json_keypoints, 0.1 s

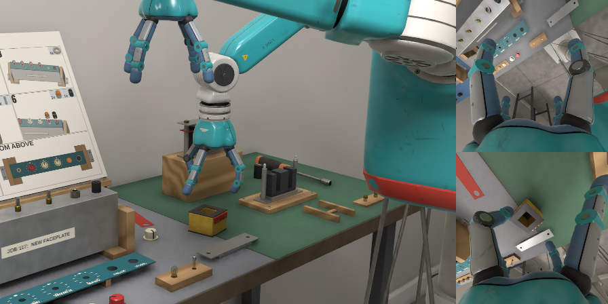R 502 -63 944, -1 -1 -100, -100 -2 1, 77, tips 0 -45 123, 95 0 110, 0 45 123, -91 0 113. L 437 175 1190, 0 0 -100, 0 -100 0, 126, tips 0 73 123, 73 0 123, 0 -73 123, -73 0 123. Base. Camera -156 960 1324, 51 -82 -25, -85 -53 3
{"right": {"points": [502.7, -61.6, 1064.0, 550.4, -61.7, 943.7, 453.4, -63.5, 944.4], "thumb": [0.0, -45.1, 123.0], "index": [94.9, 0.0, 109.8], "middle": [0.0, 45.3, 123.2], "ring": [-91.4, 0.0, 112.7]}, "left": {"points": [436.7, 174.6, 1309.6, 436.7, 101.5, 1189.6, 436.6, 247.6, 1189.6], "thumb": [0.0, 72.7, 123.1], "index": [72.8, 0.0, 123.1], "middle": [0.0, -72.8, 123.1], "ring": [-72.8, 0.0, 123.1]}, "base": [0.0, 0.0, 0.000]}

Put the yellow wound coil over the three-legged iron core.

{"right": {"points": [503.3, -50.5, 1050.5, 552.7, -50.1, 930.6, 454.6, -52.7, 930.4], "thumb": [0.0, -45.3, 123.0], "index": [96.6, 0.0, 108.1], "middle": [0.0, 45.9, 123.2], "ring": [-95.9, 0.0, 108.3]}, "left": {"points": [436.7, 174.0, 1309.5, 436.7, 101.0, 1189.4, 436.6, 247.1, 1189.5]}, "base": [0.1, 0.0, 0.000]}
